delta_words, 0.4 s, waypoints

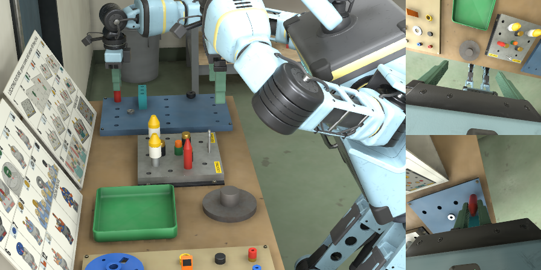R -258 801 1853, -1 100 0, 0 0 100, 20. L 28 574 1320, 0 100 0, -9 0 100, 110. Base. Camera 855, 0 46 89, 100 0 0

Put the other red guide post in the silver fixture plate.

R right 8 up 43 near 10 tipaway 0 close 20 L right 0 B500500500
